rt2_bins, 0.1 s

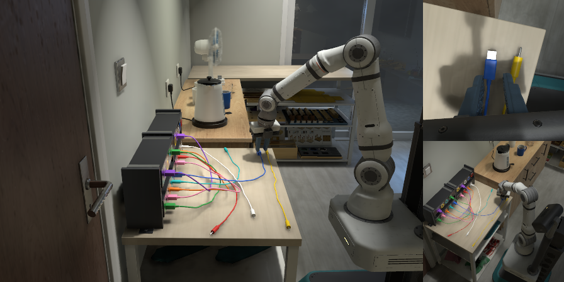R 404 -287 35, 6 -25 -97, -97 -25 0, 24. Base. Camera 637 1154 624, -2 -93 -36, -100 2 -1

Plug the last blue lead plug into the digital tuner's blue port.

0 130 126 126 128 128 119 200 128 128 128
